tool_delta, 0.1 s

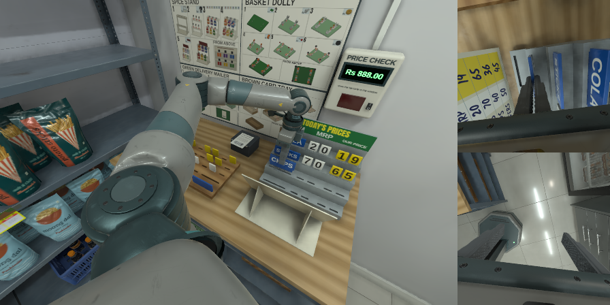R 550 291 -197, 0 100 0, 54 0 -84, 128. L 223 512 542, 0 100 0, 54 0 84, 5. Base. Head 57 41. Camera 641, 0 65 76, 100 0 0

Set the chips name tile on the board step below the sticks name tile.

R500500500 L501501508499501500495 B500500500
